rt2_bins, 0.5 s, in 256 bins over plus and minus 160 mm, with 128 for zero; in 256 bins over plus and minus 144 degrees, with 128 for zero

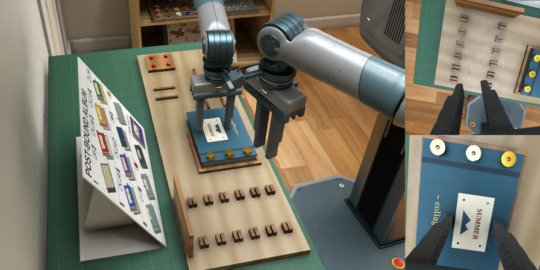R 588 -20 61, 0 -1 -100, 100 -8 0, 67. L 584 273 245, 0 0 -100, 25 -97 0, 29. Base. Camera 959 926 924, -25 -71 -66, -95 31 3

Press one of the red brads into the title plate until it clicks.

0 131 88 146 128 128 123 208 128 128 128 128 128 128 198 128 128 128
